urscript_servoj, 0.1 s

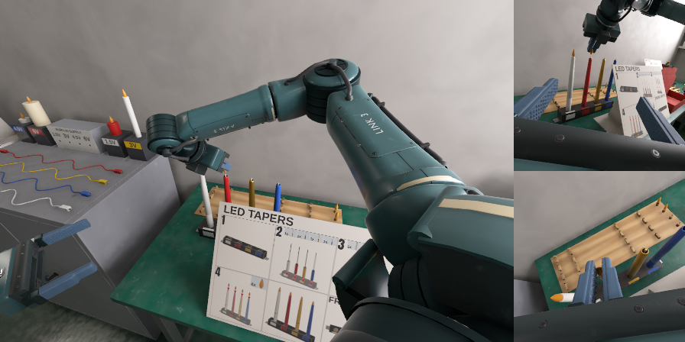R joints 109 34 -115 96 -110 104 129, 528 -293 302, 22 -67 -71, -95 -30 0, 10. L joints 80 36 -112 74 23 61 -129, 512 41 260, -5 -100 7, -100 5 -5, 110. Torso joints 418. Base. Head -39 34. Camera 98 -56 614, 64 -52 -56, -63 -78 0
servoj([1.9009, 0.5849, -2.0044, 1.6687, -1.9173, 1.8184, 2.2577]) # right
rq_move(233) # right
servoj([1.3975, 0.6351, -1.9548, 1.2880, 0.4047, 1.0697, -2.2571]) # left
rq_move(0) # left
set_torso([0.418])
set_base([0.000, 0.000, 0.0000])
set_head([-0.6839, 0.6000])

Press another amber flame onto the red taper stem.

servoj([1.8933, 0.5841, -2.0067, 1.6686, -1.9218, 1.8140, 2.2632]) # right
rq_move(255) # right
set_base([0.000, 0.000, 0.0003])
